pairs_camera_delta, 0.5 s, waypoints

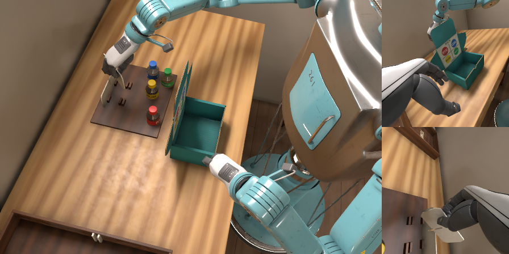R -217 -162 1069, -24 37 90, -77 49 -41, 0, tips 15 41 124, 21 53 125, 5 53 125. L 91 112 866, 15 26 95, 77 58 -28, 57, tips 15 -11 125, 21 -83 126, 4 -83 125. Base. Camera 997, 7 -51 -86

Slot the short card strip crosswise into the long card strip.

R: position x=-4 y=-6 z=+3 rotation rx=+1.5 ry=-10.8 rz=-18.5 thumb thumb_x=+2 thumb_y=+17 thumb_z=-7 index index_x=-1 index_y=-11 index_z=-5 middle middle_x=+0 middle_y=-6 middle_z=-3 | L: grip=+1 thumb thumb_x=+0 thumb_y=+0 thumb_z=+0 index index_x=+0 index_y=+0 index_z=+0 middle middle_x=+0 middle_y=+0 middle_z=+0 | base forward=+0 left=+0 turn_left=+0.0
